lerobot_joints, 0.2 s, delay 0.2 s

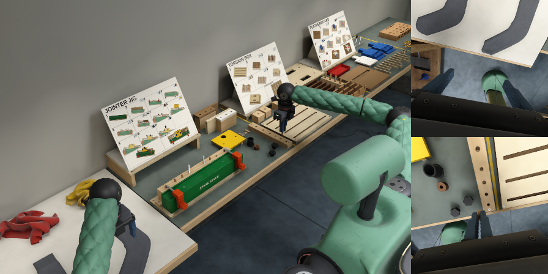R joints 83 72 -81 94 88 -91 21, 755 -604 109, 0 0 -100, 0 -100 0, 6. L joints 103 77 -86 121 101 -103 45, 599 448 274, 0 0 -100, 0 -100 0, 110. Torso joints 630. Base. Camera -219 821 1264, 60 -56 -58, -69 -72 -3
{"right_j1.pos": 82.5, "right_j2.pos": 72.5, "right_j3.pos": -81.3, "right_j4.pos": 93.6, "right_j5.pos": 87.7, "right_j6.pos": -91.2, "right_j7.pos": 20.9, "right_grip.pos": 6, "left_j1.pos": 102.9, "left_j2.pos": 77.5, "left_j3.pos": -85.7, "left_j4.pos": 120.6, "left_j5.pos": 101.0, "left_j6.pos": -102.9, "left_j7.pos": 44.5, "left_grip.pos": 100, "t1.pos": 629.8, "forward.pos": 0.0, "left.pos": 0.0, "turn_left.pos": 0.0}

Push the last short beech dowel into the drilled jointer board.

{"right_j1.pos": 84.7, "right_j2.pos": 65.9, "right_j3.pos": -80.6, "right_j4.pos": 95.6, "right_j5.pos": 88.1, "right_j6.pos": -94.3, "right_j7.pos": 29.5, "right_grip.pos": 0, "left_j1.pos": 102.8, "left_j2.pos": 77.6, "left_j3.pos": -85.8, "left_j4.pos": 120.7, "left_j5.pos": 100.8, "left_j6.pos": -102.7, "left_j7.pos": 44.5, "left_grip.pos": 100, "t1.pos": 631.7, "forward.pos": 0.0, "left.pos": 0.0, "turn_left.pos": 0.0}
